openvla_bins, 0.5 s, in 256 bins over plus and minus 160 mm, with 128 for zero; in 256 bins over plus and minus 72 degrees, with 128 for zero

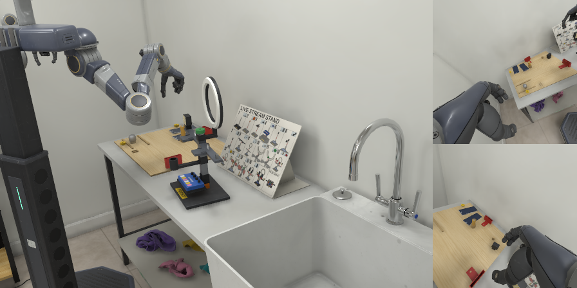R -198 -225 1934, -9 86 49, 67 -31 67, 62, tips 15 8 125, 23 85 126, 6 85 125, -10 40 66, -22 39 59. L -823 -399 2154, 18 96 21, -81 27 -52, 55, tips 15 -12 125, 24 -82 126, 6 -82 126, -10 -40 66, -21 -39 59. Base. Camera 828, -8 -93 -36

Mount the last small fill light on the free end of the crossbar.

145 158 157 133 160 142 159 128 129 128 128 127 128 128 127 128 128 128 128 128 128 128 128 128 128 128 128 128 147 128 128 128 128 128 128 128 128 128 128 128 128 128 128 128 128 128 128
